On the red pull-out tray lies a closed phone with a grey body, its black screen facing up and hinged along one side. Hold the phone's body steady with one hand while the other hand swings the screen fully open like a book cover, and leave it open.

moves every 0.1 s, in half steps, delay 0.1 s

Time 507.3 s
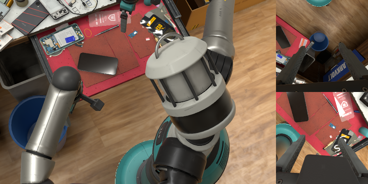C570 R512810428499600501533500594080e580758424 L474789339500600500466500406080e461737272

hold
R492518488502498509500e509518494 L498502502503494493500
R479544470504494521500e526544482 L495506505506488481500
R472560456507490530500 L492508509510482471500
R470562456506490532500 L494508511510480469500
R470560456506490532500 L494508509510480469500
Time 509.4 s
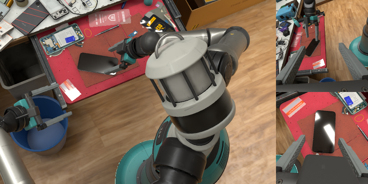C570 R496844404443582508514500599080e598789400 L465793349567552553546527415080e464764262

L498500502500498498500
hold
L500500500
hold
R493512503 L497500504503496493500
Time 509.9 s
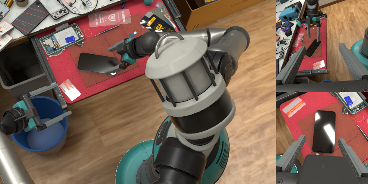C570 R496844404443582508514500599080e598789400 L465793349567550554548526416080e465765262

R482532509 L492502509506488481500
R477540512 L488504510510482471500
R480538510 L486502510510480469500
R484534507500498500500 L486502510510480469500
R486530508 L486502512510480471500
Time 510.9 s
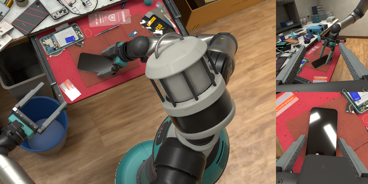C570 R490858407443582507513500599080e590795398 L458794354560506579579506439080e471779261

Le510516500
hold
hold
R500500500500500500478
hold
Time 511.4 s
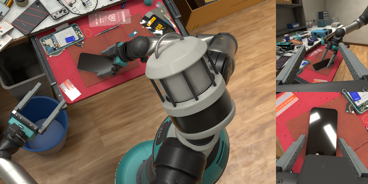C570 R490858407443582507513500599080e590796398 L456794355556500583583501444080e473783261

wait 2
R500500500500500500490
R500500500500500500490
R500500500500500500490
R500494500
R500484500
R498464502
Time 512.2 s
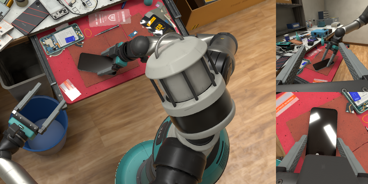C570 R490857407444582507513500599071e590795398 L456794355557501582582501443080e473783261

R500444502
R500428502
R500422500
R500442500
R500474500
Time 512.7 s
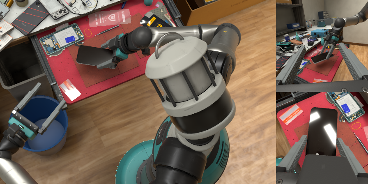C570 R490840407443582507513500599071e591790403 L456794355557501582582501443080e473783261

hold
hold
R492476488500486500500
R484452475500470500500
R481442470500462500500
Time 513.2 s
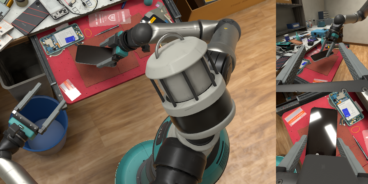C570 R488835405443582503506500600071e591787405 L457794355557501582582501443080e473783261

R481446470500462502500
R481446470500464502500
R481444470500464500500e468474527
R481442470500464500500
R483444470498464500500
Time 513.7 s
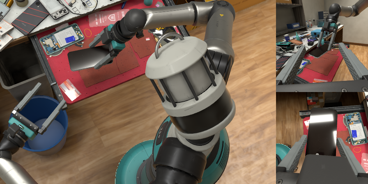C570 R483821397446582484471500596071e584777415 L457794355557501582582501443080e473783261

R483446472498462500500
R483444472500462500500
R483444470500464500500
R483444470500464500500
R483444470500464502500
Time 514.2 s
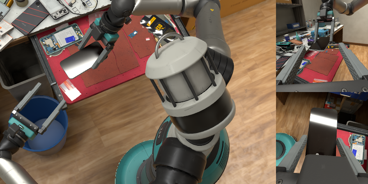C570 R479806389455583466440501580071e571774420 L457794355556501583583501444080e473783261

R483446470500466502500
R483452470500470500500
R480460468500474500500
R476470465498480500500
R476480465498488500500
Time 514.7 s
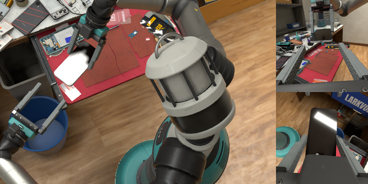C570 R474793380467583455420501560071e554775419 L457794355557501583582501443080e473783261

R486490477
R496498491
R500500500500500502500
hold
R500498500500500500500
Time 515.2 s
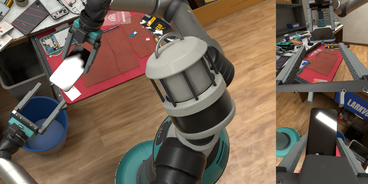C570 R471792376468582453418501557071e548775418 L457794355557501582582501443080e473783261

hold
L502500502502500498500
L512498514505500497500
L523498527505500497500e512520514
L530498536e513522519
L529500540502500498500e511516518
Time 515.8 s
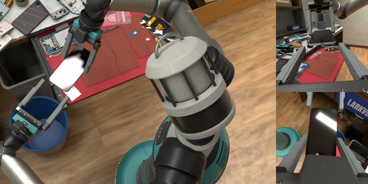C570 R472791376469583453418501557071e548775418 L460794359557497582582501443080e475785263

L529498542
L531498542
L530498544
L527500542
L518500526
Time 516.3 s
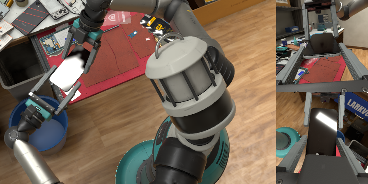C570 R472791376469583453418501557071e548775418 L468793370557496582582501443080e477789268

L507500507
hold
hold
hold
L498502498500500500460
L498502498500502500460
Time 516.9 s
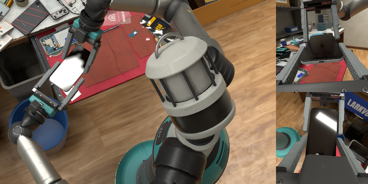C570 R472791376469583453418501557071e548775418 L469793372557496582582501443080e477789270

L500500498500502500460
hold
hold
L498500500500498500460
L500500500500500500490
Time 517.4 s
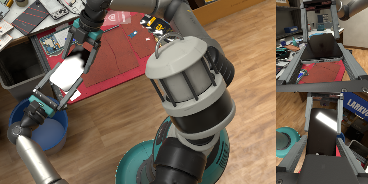C570 R472791376469583453418501557071e548775418 L469793372557496582582501443071e477789270

L500500500500500500490
L500500500500500500490
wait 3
R500500500500500500510
hold
hold
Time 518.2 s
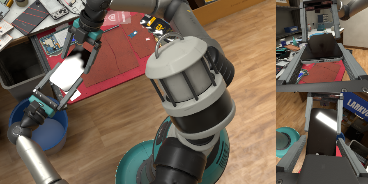C570 R471791376469583453418501557080e548775418 L469793372557497582582501443071e477789270

hold
R502498502
R504494509502500500500
R506494509
R505496505502500500500
R502500500
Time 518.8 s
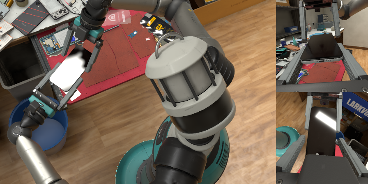C570 R472790378468583454418500557080e548774418 L469793372557497582582501443071e477789270

hold
hold
R500500500500500500478
hold
hold
hold
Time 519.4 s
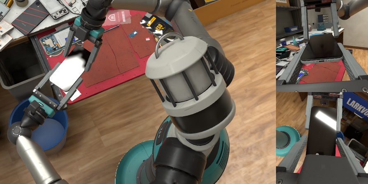C570 R472790378468583454418500557071e548774418 L469793372557497582582501443071e477789270

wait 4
R500500500498500498500
hold
R500500500496502497500
R500500500497502495500
hold
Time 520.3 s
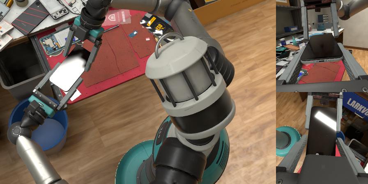C570 R472790378469583453418501557071e548774418 L469793372557496582582500443071e477789270

hold
hold
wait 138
R500500500496500497500
hold
hold
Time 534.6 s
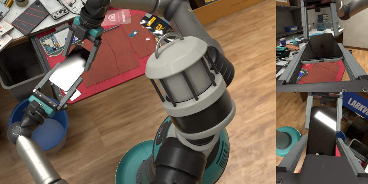C570 R472790378470583453418503557071e548774418 L469793372557497582582500443071e477789270

hold
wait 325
R500500500499500496500
hold
hold
R502500498
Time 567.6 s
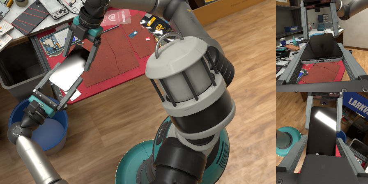C570 R472790378471583453418503557071e547774418 L469793372557496582582500443071e477789270

hold
hold
hold
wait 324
R500500500496500497500
hold
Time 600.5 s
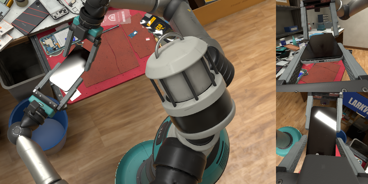C570 R472790378471583453418504557071e547774418 L469793372557497582582500443071e477789270

R500500500498500498500
hold
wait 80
R502500498
hold
hold
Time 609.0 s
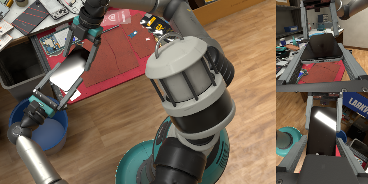C570 R472790378471583452418504557071e547774418 L469793372557497582582500443071e477789270

R500500500
hold
hold
hold
hold
hold
hold
hold
hold
hold
hold
hold
hold
hold
hold
hold
hold
hold
hold
hold
hold
hold
hold
hold
hold
hold
hold
hold
hold
hold
hold
hold
hold
hold
hold
hold
hold
hold
hold
hold
hold
hold
hold
hold
hold
hold
hold
hold
hold
hold
hold
hold
hold
hold
hold
hold
hold
hold
hold
hold
hold
hold
hold
hold
hold
hold
hold
hold
hold
hold
hold
hold
hold
hold
hold
hold
hold
hold
hold
hold
hold
hold
hold
hold
hold
hold
hold
hold
hold
hold
hold
hold
hold
hold
hold
hold
hold
hold
hold
hold
hold
hold
hold
hold
hold
hold
hold
hold
hold
hold
hold
hold
hold
hold
hold
hold
hold
hold
hold
hold
hold
hold
hold
hold
hold
hold
hold
R502500498498500498500
hold
hold
R500500500
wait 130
R502500498498500498500
hold
hold
R500500500
hold
hold
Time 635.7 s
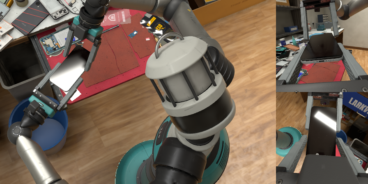C570 R472790378471583452418504557071e547774418 L469793372557497582582500443071e477789270

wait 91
R502500498496500497500
hold
hold
R500500500
hold
hold
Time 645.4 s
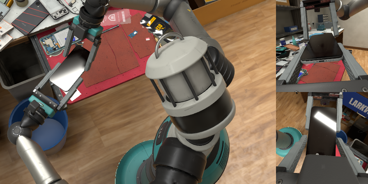C570 R472790378471583451418505557071e547774418 L469793372557497582582500443071e477789270

hold
hold
hold
hold
hold
hold
hold
hold
hold
hold
hold
hold
hold
hold
hold
hold
hold
hold
hold
hold
hold
hold
hold
hold
hold
hold
hold
hold
hold
hold
hold
hold
hold
R502500498499500496500
hold
hold
R500500500498500498500
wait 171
R502500498
hold
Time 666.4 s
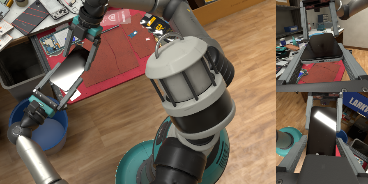C570 R472790378472583452418505557071e547774418 L469793372557497582582500443071e477789270

hold
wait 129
R500500500497500495500
hold
R502500498498500498500
R502500498
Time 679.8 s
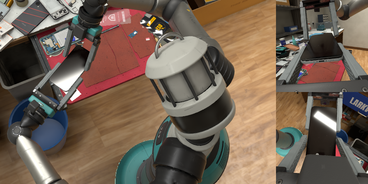C570 R472790378472583451418506557071e547774418 L469793372557497582582500443071e477789270

hold
hold
hold
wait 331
R500500500497500495500
hold
